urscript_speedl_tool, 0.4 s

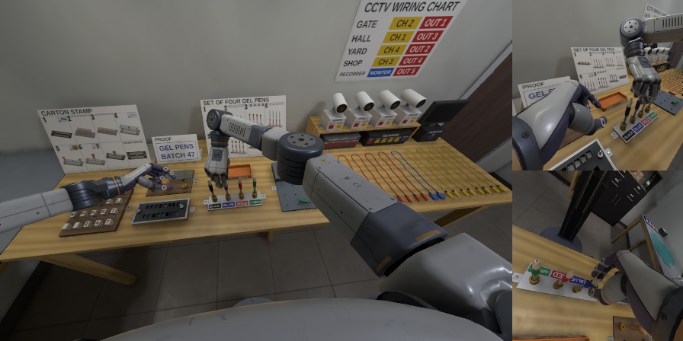R -120 518 403, 0 100 0, -14 0 -99, 19, tips 15 30 124, 24 64 126, 7 64 126, -10 40 66, -21 39 59. L -305 482 372, 72 68 12, -13 30 -94, 10, tips 15 -29 124, 15 -64 125, 7 -44 74, -10 -40 66, -21 -39 60. Base. Head -7 49. Camera 656, 0 75 66, 100 0 0

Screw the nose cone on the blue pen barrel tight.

speedl(in_tool([0.000, 0.000, 0.001, 0.00, 0.00, 0.00]), a=5) # right
rq_move(232) # right
set_thumb([0.000, 0.012, 0.000]) # right
set_index([0.000, -0.012, 0.000]) # right
set_middle([0.000, -0.015, 0.000]) # right
set_ring([0.000, 0.000, 0.000]) # right
set_little([0.000, 0.000, 0.000]) # right
speedl(in_tool([0.000, 0.000, 0.000, 0.00, 0.00, 0.00]), a=5) # left
rq_move(228) # left
set_thumb([0.000, 0.000, 0.000]) # left
set_index([0.000, 0.000, 0.000]) # left
set_middle([0.000, 0.000, 0.000]) # left
set_ring([0.000, 0.000, 0.000]) # left
set_little([0.000, 0.000, 0.000]) # left
set_base([0.000, 0.000, 0.000])
set_head([0.00, 0.00])
